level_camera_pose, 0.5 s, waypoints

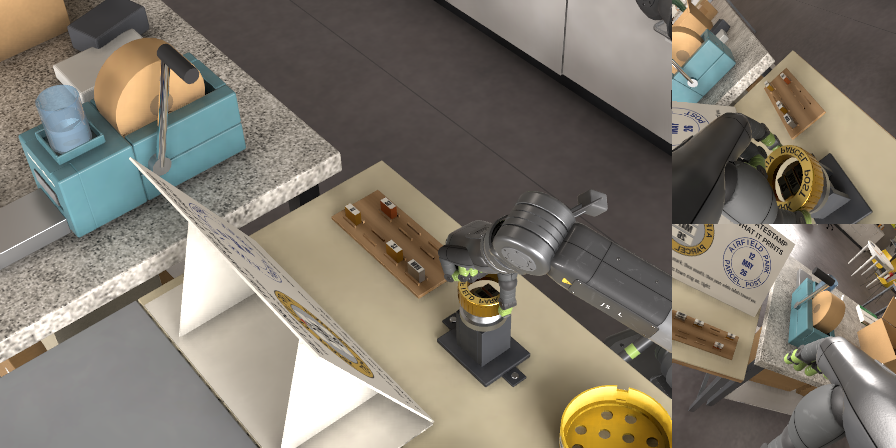R 122 872 1361, 0 100 0, -93 0 -36, 96, tips 15 -12 123, 21 106 124, 4 106 125, -13 107 122, -28 104 102. L 96 1081 936, -1 100 -1, 52 0 -85, 43, tips 15 -7 124, 15 -85 125, 7 -45 63, -10 -42 56, -22 -42 51. Base. Camera 1207, -6 71 70, 100 9 0
R531718590500600500407500464096t500500500i500500500m500500500r500500500l500500500 L524770484499600499552500415043t500500500i500500500m500500500r500500500l500500500 B500500500

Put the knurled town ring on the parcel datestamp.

L524772484500600499552500415028t501480498i502519498m500501500
